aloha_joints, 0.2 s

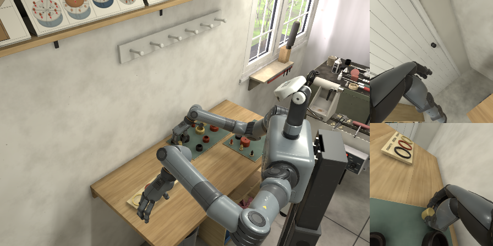R joints 15 34 3 86 55 -72 -37, 592 -384 923, 0 0 -100, 81 58 0, 18, tips 16 30 123, 25 65 124, 6 63 124, -13 41 61. L joints 76 96 -59 113 -108 97 -92, 507 339 1230, 0 -1 -100, -56 -83 1, 96, tips 17 13 122, 29 -106 123, 6 -107 125, -18 -107 121. Torso joints 773. Camera 236 1043 2169, 18 -78 -60, -97 -24 2
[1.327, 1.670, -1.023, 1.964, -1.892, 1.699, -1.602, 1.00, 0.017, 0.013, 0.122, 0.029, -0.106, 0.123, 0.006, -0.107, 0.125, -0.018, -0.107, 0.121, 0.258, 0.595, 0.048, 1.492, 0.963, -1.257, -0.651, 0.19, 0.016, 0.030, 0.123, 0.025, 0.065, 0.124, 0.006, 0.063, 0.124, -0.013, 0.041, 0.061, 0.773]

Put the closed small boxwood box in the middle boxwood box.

[1.327, 1.671, -1.023, 1.964, -1.892, 1.699, -1.602, 1.00, 0.017, 0.013, 0.122, 0.029, -0.106, 0.123, 0.006, -0.107, 0.125, -0.018, -0.107, 0.121, 0.259, 0.607, 0.057, 1.526, 0.967, -1.284, -0.627, 0.03, 0.018, 0.045, 0.119, 0.024, 0.057, 0.122, 0.006, 0.055, 0.121, -0.013, 0.041, 0.058, 0.773]
